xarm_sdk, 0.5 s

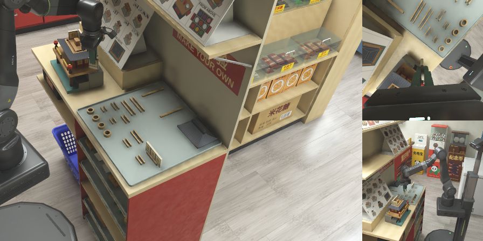R 526 87 204, 0 -1 -100, -84 -54 0, 7. Base. Camera -240 -1009 1179, 57 44 -69, 70 -70 12
arm.set_servo_cartesian([526.0, 86.5, 203.8, 180.0, -0.5, -57.5])
arm.set_gripper_position(52)
base.move(0.0, 0.0, 0.0)

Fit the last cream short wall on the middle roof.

arm.set_servo_cartesian([546.2, 180.7, 266.5, 180.2, -0.2, -35.7])
arm.set_gripper_position(0)
